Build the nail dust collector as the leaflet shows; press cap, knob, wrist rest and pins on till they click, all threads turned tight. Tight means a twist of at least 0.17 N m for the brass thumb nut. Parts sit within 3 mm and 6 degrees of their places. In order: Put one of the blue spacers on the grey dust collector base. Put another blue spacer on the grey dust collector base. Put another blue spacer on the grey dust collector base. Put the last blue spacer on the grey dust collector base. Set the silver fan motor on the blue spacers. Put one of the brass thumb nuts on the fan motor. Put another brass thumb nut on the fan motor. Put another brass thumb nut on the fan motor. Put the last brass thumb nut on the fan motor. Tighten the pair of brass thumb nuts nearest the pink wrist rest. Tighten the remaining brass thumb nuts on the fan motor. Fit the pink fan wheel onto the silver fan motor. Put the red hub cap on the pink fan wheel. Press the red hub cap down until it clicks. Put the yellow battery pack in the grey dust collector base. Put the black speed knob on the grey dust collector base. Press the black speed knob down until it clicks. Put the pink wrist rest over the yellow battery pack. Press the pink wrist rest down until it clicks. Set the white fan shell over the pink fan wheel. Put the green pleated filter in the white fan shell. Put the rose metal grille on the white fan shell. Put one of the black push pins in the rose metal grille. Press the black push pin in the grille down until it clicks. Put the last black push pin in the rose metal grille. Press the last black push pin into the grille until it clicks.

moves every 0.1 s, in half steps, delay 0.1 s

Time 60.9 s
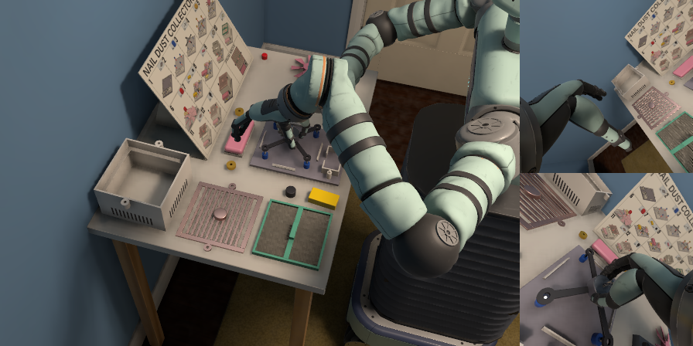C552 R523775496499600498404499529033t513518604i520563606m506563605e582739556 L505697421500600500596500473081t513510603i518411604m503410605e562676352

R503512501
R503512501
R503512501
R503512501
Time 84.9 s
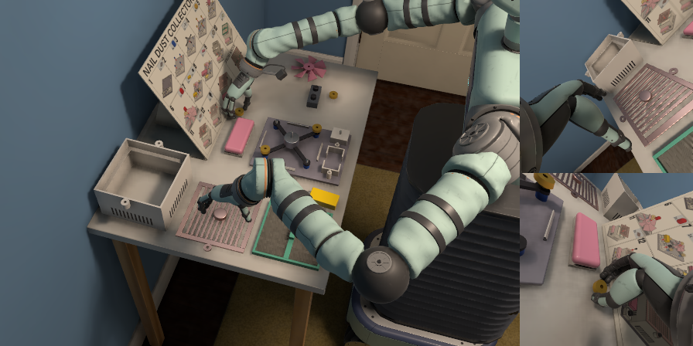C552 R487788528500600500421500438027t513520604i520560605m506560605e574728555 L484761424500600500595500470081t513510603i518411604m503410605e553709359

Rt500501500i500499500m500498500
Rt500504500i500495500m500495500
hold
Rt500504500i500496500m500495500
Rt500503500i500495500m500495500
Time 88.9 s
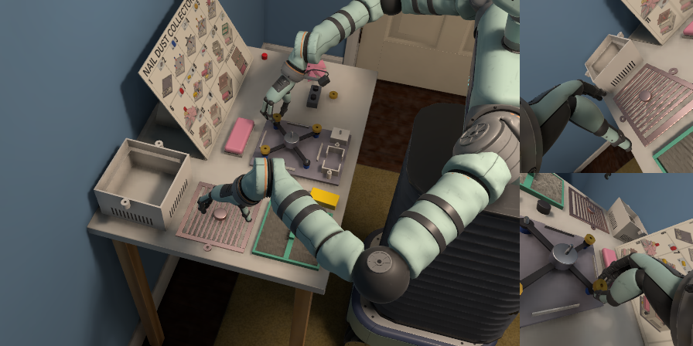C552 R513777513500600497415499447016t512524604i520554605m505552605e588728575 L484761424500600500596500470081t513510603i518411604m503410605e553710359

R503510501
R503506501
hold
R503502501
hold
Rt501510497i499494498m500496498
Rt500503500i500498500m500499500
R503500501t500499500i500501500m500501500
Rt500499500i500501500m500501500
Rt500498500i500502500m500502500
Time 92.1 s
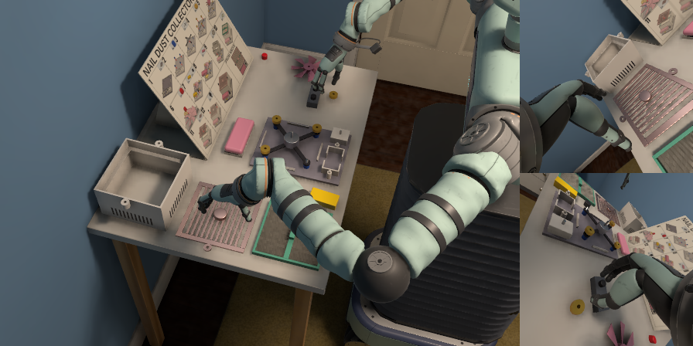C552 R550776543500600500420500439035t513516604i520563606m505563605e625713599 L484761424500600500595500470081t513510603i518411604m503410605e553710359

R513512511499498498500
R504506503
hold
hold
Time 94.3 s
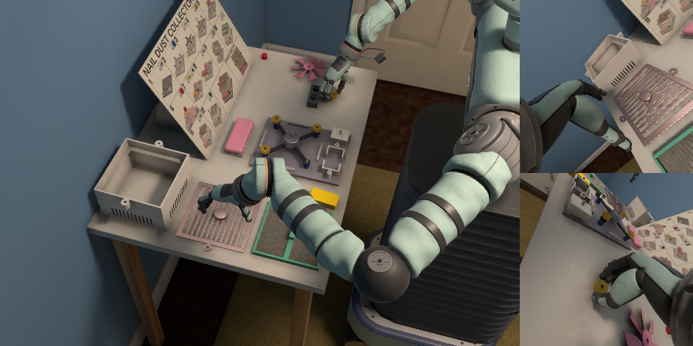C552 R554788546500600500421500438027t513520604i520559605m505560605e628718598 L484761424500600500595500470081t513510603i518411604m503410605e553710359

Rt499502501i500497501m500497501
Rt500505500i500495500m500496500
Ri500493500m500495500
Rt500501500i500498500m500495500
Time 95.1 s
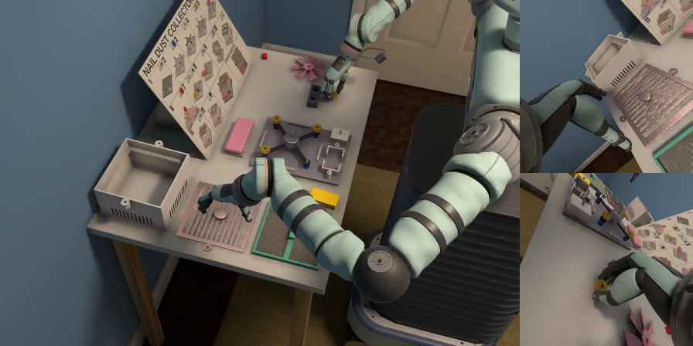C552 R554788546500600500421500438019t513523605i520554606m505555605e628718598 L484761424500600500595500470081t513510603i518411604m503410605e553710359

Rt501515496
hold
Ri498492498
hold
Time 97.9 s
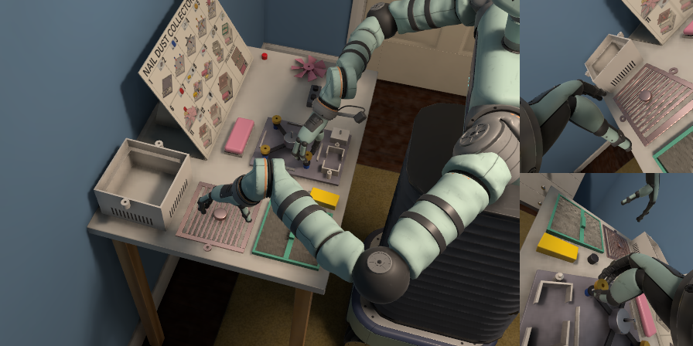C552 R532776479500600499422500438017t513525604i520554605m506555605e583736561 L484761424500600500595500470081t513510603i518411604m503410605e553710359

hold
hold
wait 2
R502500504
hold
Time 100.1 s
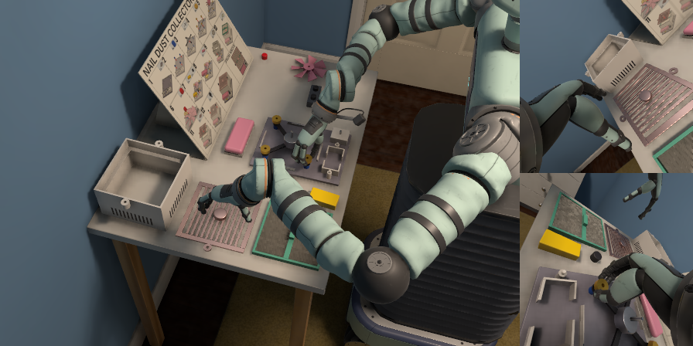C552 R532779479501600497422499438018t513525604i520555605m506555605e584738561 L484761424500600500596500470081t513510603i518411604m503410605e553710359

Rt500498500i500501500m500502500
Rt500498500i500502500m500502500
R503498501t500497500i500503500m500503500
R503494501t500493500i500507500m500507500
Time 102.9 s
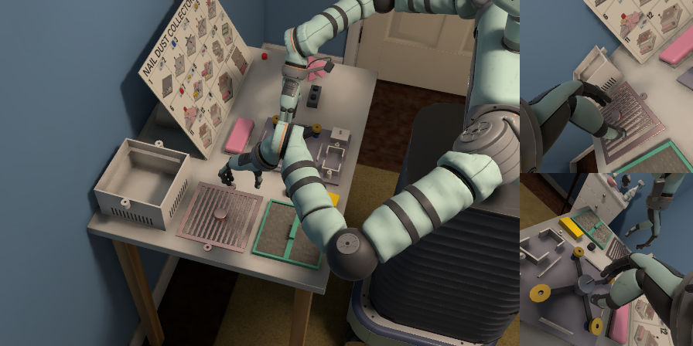C552 R519768502501600500469500405035t512516604i520563606m506563605e581723570 L493765451500600500598500481049t513495605i520434606m505432605e543721376

R473530551501450502500 L532514588500490500500t501486499i500509499m500507498
R485534531501464502500 L532514588500490500500t500499500i500502500m500502500
R497528511501478502500 L531516586501490502500t500498500
R503518501503488501500 L530518581501490502500e491516584
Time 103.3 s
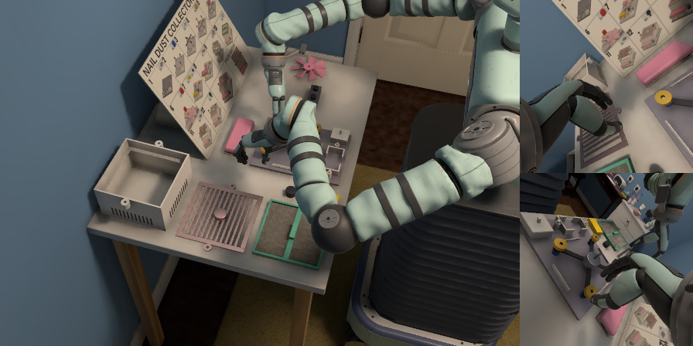C552 R513771513500600499501499400035t512516604i520563606m506563605e576723564 L499768468500600500599500488033t513484604i520439605m505438604e538727394

L528520573500490500500
L520522550
L513518527501496502500
L506512511
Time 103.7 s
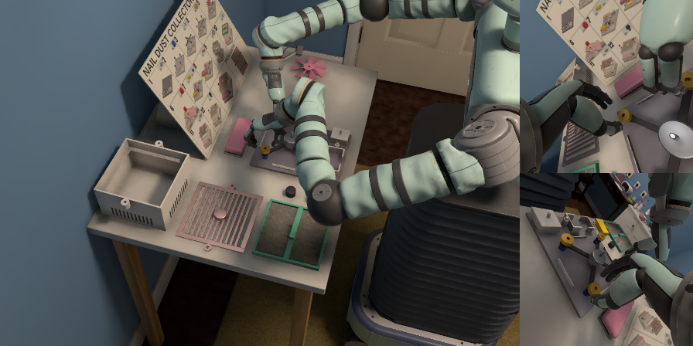C552 R513774513500600500509500400035t512516604i520563606m506563605e576724562 L505772485500600499600500495035t513485605i520437606m505437605e538731410

hold
hold
hold
hold
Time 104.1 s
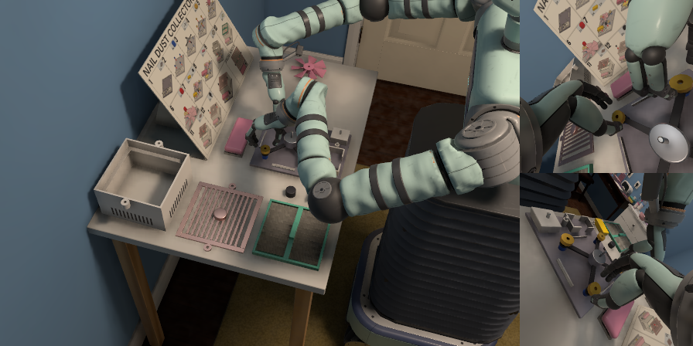C552 R513774513500600500509500400035t512516604i520563606m506563605e576724562 L505774487499600500600501497035t513485605i520437606m505437605e538732411

hold
L504502498
R501500497
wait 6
R504508498 L501508497
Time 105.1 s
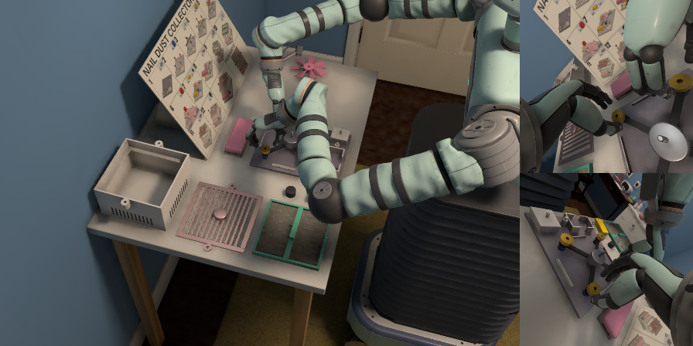C552 R513774513500600500509500400035t512516604i520563606m506563605e575723562 L505774487499600500600501497035t513485605i520437606m505437605e538732411

R503514496 L500514496501500497500
R503520496500502500500 L498520496
R504522498t500502500i500497500m500498500 L499522498t500497500i500502500m500503500
R503518501t500504500i500498500m500499500 L502518499t500496499m500502499
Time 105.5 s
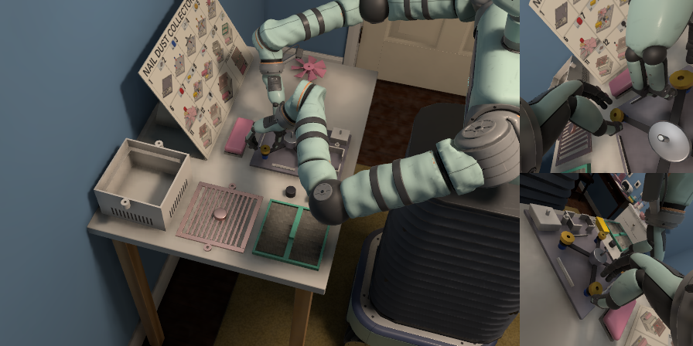C552 R513776513500600500509500400035t512516604i520563606m506563605e576725561 L505776486500600500600500497035t513485605i520437606m505437605e539733411

R503510501t501509499i500495499m500497499 L502512499500502500500t500498500m500502500
R502506499t500501500i500498500m500499500 Lt500496499i500503499m500502499
Ri501500500 Lt500500501i500501500m500500501
Ri500501500m500500501
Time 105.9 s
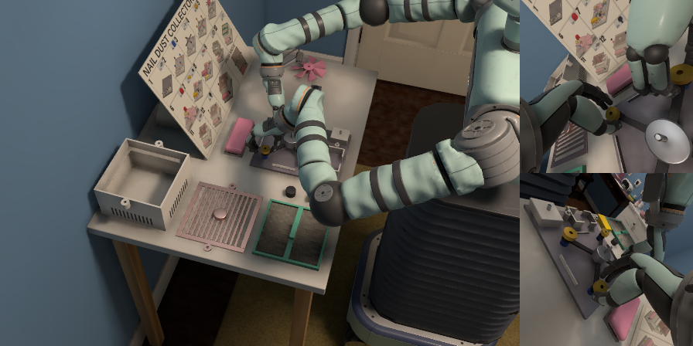C552 R513779513500600500508500400026t513521604i520559605m506561604e576726560 L505779486501600500600499496030t513482604i520439605m505439605e539734411

Rt500501500i500497500m500498500 Lt499499500i500502500m500502500
Rt500504500i500495500m500496500 Lt500494500i500505500m500505500
Rm500495500 Lm500506500
Rt500504500i500495500m500496500 Lt500498500i500505500m500505500
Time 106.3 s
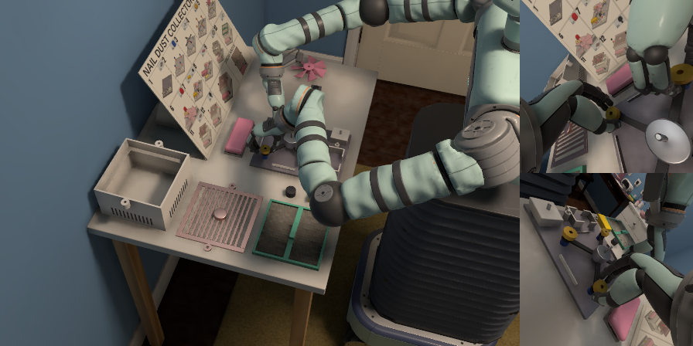C552 R513779513500600500508500400026t513520604i520558605m506560605e576726560 L505779486501600500600499496026t513480605i520442605m505441605e539734411

Rt500499500i500495500m500496500 Lt500501500i500505500m500505500
Ri500495500m500495500 Li500505500m500505500
Ri500499500 Li501500500m500505500
Rm500495500 Lt500494499i500502499m500501499
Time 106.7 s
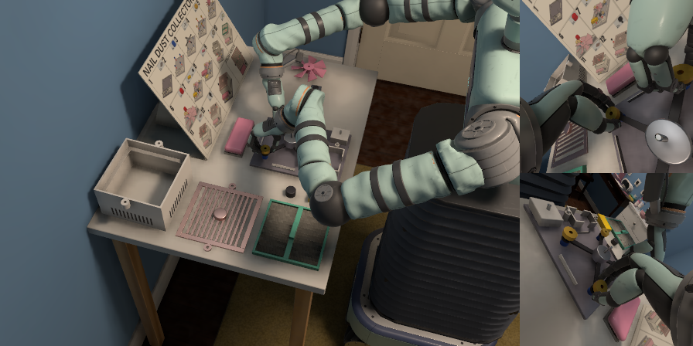C552 R513779513500600500508500400021t513521604i520553606m506555605e576726560 L505779486501600500600499496021t513480605i520447606m505447606e539734411

Rt500505499i499497499m500499499 Lt501487497i499504498m500503498
R503500501t501511498i499494498m499497498 Lt501485496i499506498m500504497
Rt501513497i499493498m499496497
Rt501511498 Lm499506498
Ri499493498m500494498
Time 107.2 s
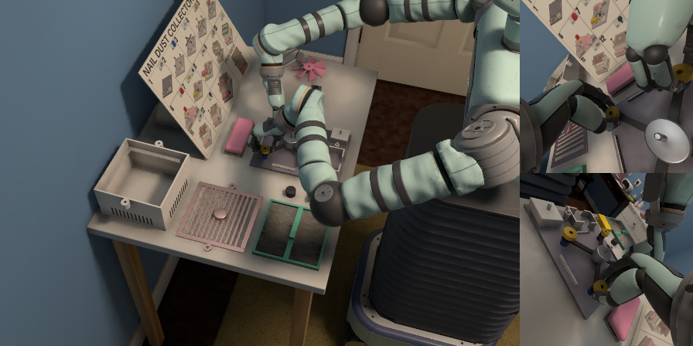C552 R513779513500600500508500400018t513522604i520552605m505553605e576726560 L505779486501600500600499496018t513478604i520447605m506447605e539734411

Li499506498
hold
R502500499498508501500 L502500499500506500500
R500500500500546500500 L502500499500546500500
R501502502500588500500 L503500501500588500500e484460438
R501502502498608501500t500512497 L504500500501608502500
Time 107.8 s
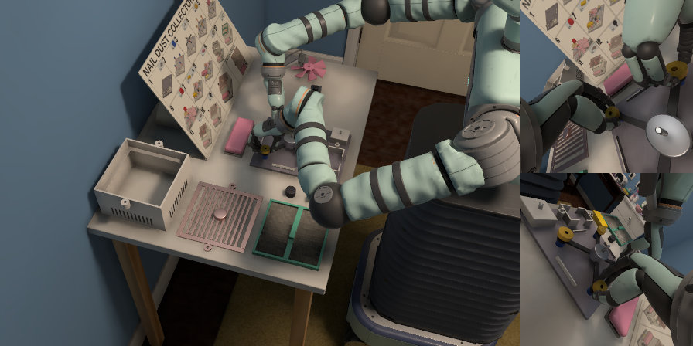C552 R513779513500600500493500400017t513522605i520552605m505553605e578727564 L505779486501600500598499481017t514478604i520448605m505448605e539733407

R503502501498612501500t501513496i498492497 L504502500502612499500t499486496i499507498m500506497
R503502501498608501500t501514496i498491497m500493497e524502528 L504502498502608499500t499485496i498509498m500508497
R502502499498602501500t502515495m500492497 L502500499502604499500m500509496
R502500499499600503500 L501500497502602499500
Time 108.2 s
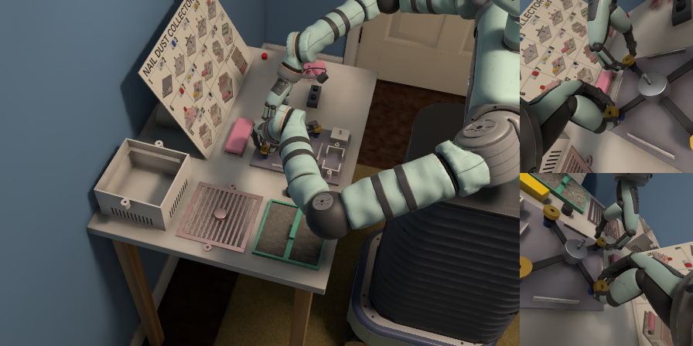C552 R513779513501600500423501436017t512523604i520552605m505554605e586727574 L505779486500600499554499416017t513476604i521447605m505447605e536723397

R503500501499602503500 L501500497502602499500
R502500499501606502500 L502500499502604499500
R500500500503610501500t502513496 L502500499502608499500
R503500501501584502500t501506499i499496499m499496499 L502500499502584499500t500493499i499505499m500504499
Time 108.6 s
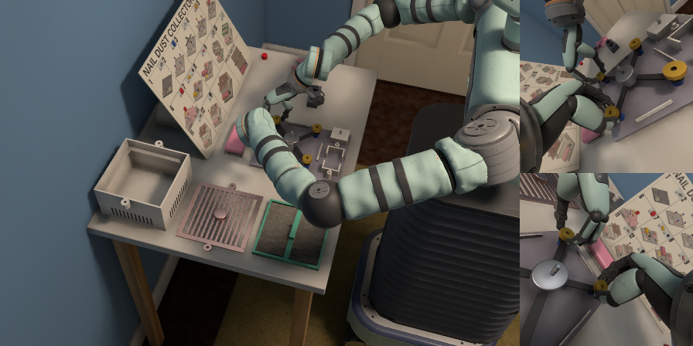C552 R513779513500600499400500508017t512524604i520552605m506554605e586735567 L505779487500600499480499402017t514476604i520447606m505447605e534721403

R502500499501540502500t500501500i500501500m500501500 L502500499502542499500t500501500i500499500m500500501
R502500499502484499500t500499500 L502500499500484500500m500499500
R504502498502428499500t500499500i500502500m500502500 L502502499498426501500t499502500i500499500m500498500
R504502500500400500500t500499500i500502500m500503500 L502502499498398501500t500502500i500498500m500498499
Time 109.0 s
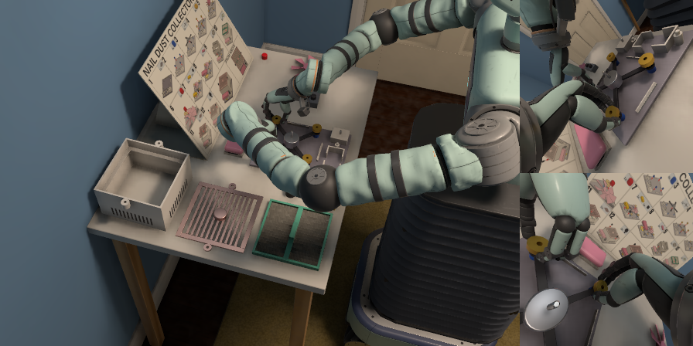C552 R512779513499600500409500542019t512522604i520553606m506555606e585740560 L505779487500600500446500416019t514477605i520446606m505446606e534723410

R503500501498396501500t500497500i500504500m500504500 L502500499500396500500t500503500i500497500m500497500
R501500502498398501500t500496500i500507500m500505500 L504500500503400501500t500503500i499495499m500495499e499478464
R501500502500400500500t500498500m500503500 L504502500503404501500t499502500e510514481
R501500502500400500500i500503500 L503500501500402500500i500498500m501498500
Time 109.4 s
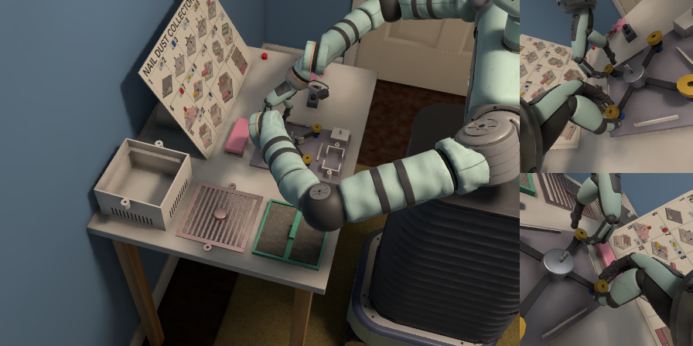C552 R513779513500600500407500464026t513519604i520557606m506559606e588730573 L505779486500600499525499403025t514480605i520442606m505442606e534718397

R500500500498396501500 L500500500500394500500t499501500
R500500500497390499500 L500502500501388502500
R499498498497386499500 L499502498499386503500
R501498497497394499500t500503500i500496499m500496499 L499500498499394503500t500496500i500505500m500503500
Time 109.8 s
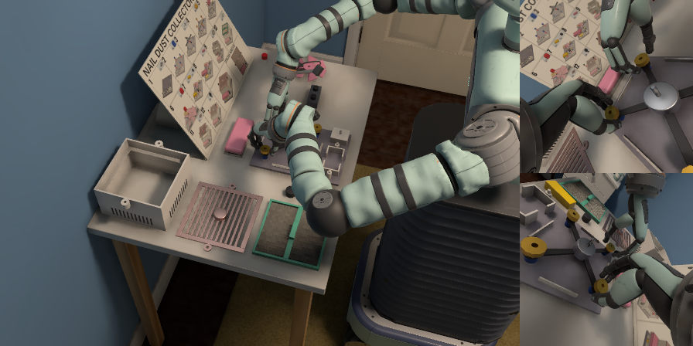C552 R513780513500600501451501413029t513519604i520561606m506561606e582725570 L505779486501600500580499440029t513481605i520440606m505440606e537727401

R503498496498436501500t500505500i500493499m500494499 L502500499499436503500t500494500i500507500m500506500
Rt500505500i500494500m500494500 Li500507500
Rt500504500i500496500m500495500 Lt500500499i500507500m500506500
Rt500499500i500496500m500495500 Lt500501500i500507500m500506500
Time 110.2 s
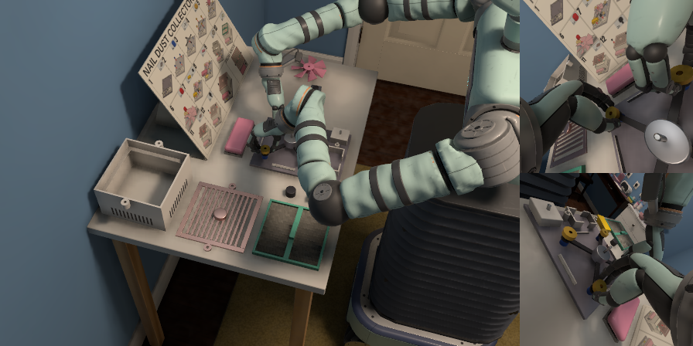C552 R513779513500600499509499400021t512521605i520555605m506556605e575725561 L505779486500600501600500496021t513479605i520445606m506445606e539733410

Ri500495500m500495500 Li500502499m500506500
Rt501505499i499498500m500498499 Lt501494499i499505498m500502499
R503502501500508500500t501513497i499497499m499497498 L504502500499508498500t501487497i498507497m500503497
R502502504502548499500t502519495i498494498m499495497 L504502500497546499500t502481495i498510497m499505496
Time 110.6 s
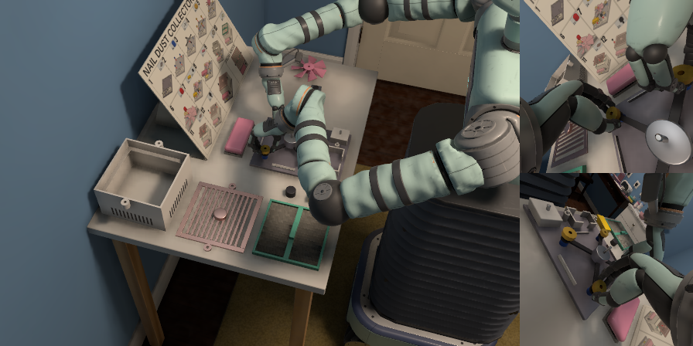C552 R513779512500600499509499400019t512520605i521553606m506552606e575725560 L505779486500600500600500496019t513480605i521447606m506448606e539733411

R501502502503590501500i499493497m499494497 L504502500497588499500t501485496i498509497
R503502501503606501500i499491497m500493497 L504502500500608500500t501488496m500504498
R504502500500610500500 L504502500502612499500t501487496i498510497m500505498
R504502498498606501500i498490497 L504502498501608497500t502486496i498512497m500507498
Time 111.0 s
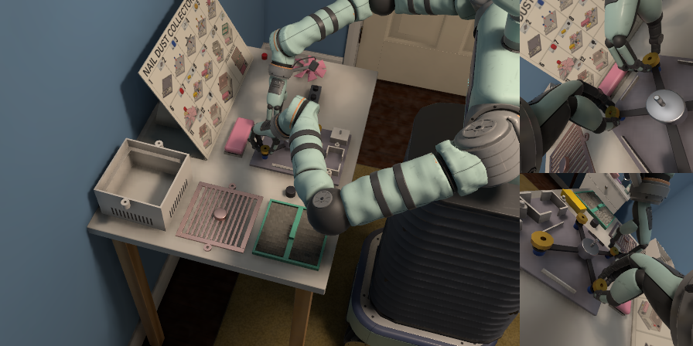C552 R513779513501600501454502411016t512524604i520554605m505553605e582724571 L505779486500600499583499445017t512476604i520447606m505448605e537728400

R504502498498602501500 L504502498502604499500t502486496i498512496m500508497
R504502498499600503500 L504502498502602499500
R502502499499602503500 L502502499500600500500
R502502499501604502500 L502502499500604500500
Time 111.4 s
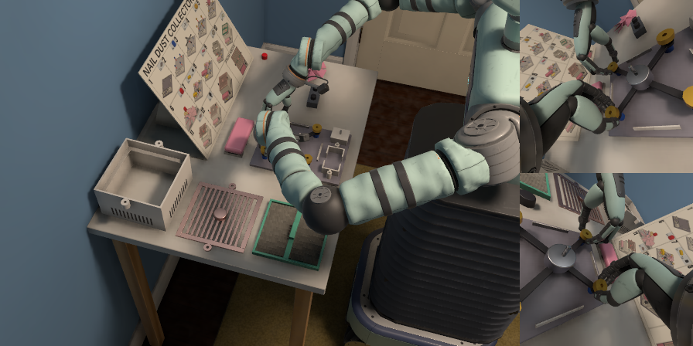C552 R513779513502600500408501460016t511524604i520553605m505553605e586726574 L505779487499600499528499404016t512476604i520447606m505447605e534719397

R502500499503608501500 L503502496501608497500m499506498
R502500499503584501500t502507498i499496499m500497499 L504500498503584496500t501493499i499505499m500503499
R502500499501540502500t499500500i500501500m500501500 L504500498502542499500t500501500i500501500m501500500
R502500499501484502500t500499500 L502500499499482503500t500501500i500499500m501499500
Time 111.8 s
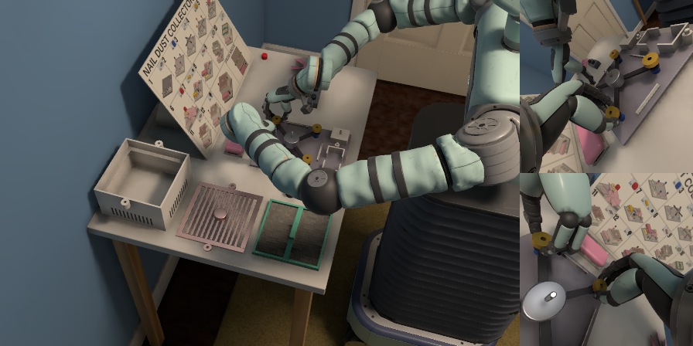C552 R513779513500600499408501540016t511524604i520553605m505552605e582735562 L505779487500600500448500414017t512477604i520447606m505448605e534722411

R501502497502428499500t500499500i500502500m500502500 L502502499496426502500t500502500i500499500m500498500
R501502497502400499500t500499500i500502500m500502500 L501502497498400501500t500502500i500498500m500498500
R502500499500398500500t500497500i500503500m500504500 L502502499503396501500t500503500i500497500m500497500
R502500499498400501500t501496500i500505500m500505500 L503500501503400501500t500504500i499493499m500495499
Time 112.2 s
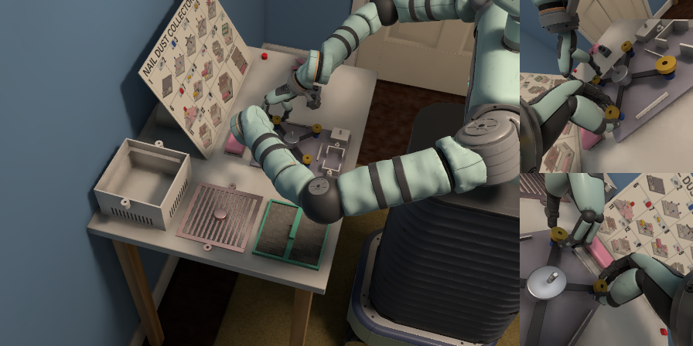C552 R513779513501600500401501511021t511522604i520555605m505555605e585730569 L505780486499600498477498403021t512479604i520445606m506445606e534721402

R502502499498400501500i500504500m500505500 L504500500502402499500t501502500m499495499e507510480
R501500502498402501500t501499500m500503500 L503500501503402501500i500497499m499497500
R499498503500400500500t501500500 L501500502501398502500
R500498500500396500500 L503500501501394502500i501501500
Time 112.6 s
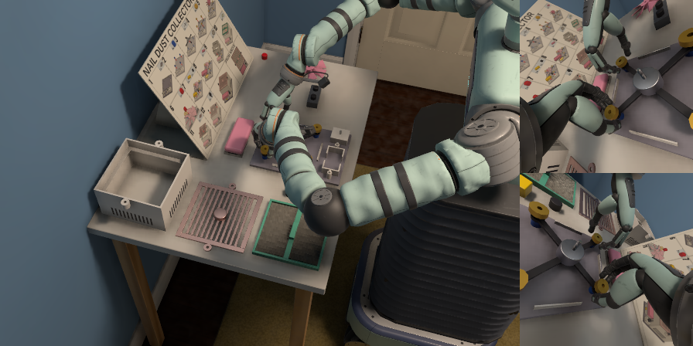C552 R513780513501600501426501433029t512518604i520560605m505560605e585722575 L505780486501600498557498418030t512482604i519438605m505440605e535722397

R501500497497392499500 L502500499501390502500i500501500
R501500497497394499500t500503500i500497500m500498500 L503500501499392503500t500498500i500502500m500502500
R503500496498430501500t500505500i500494500m500496500 L503500501499432503500t500495500i500505500m500505500
R504500498500476500500t500505500m500496500 Li500505500
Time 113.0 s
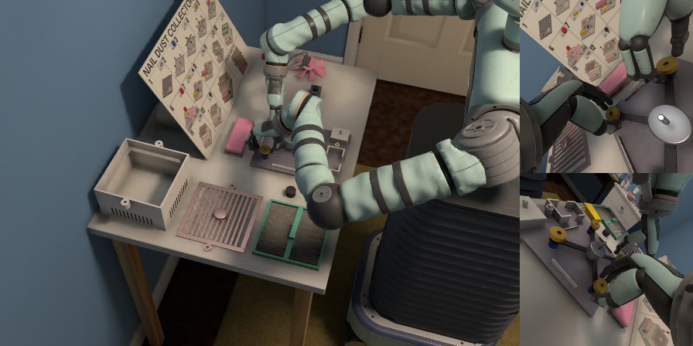C552 R513779513500600500496500400028t512519604i520560605m505560605e577723564 L505779486501600500599499486029t513482604i520440605m505440605e538731408

Rt500505500i500494500m500496500 Lt500501500i500505500m500505500
Rt500499500i500494500m500496500 Li500505500m500505500
Rt500499500i500499500m500496500 Lt500502500i500505500m500505500
R502502499t501502499i499497499m500499500 Li500503500m500501500
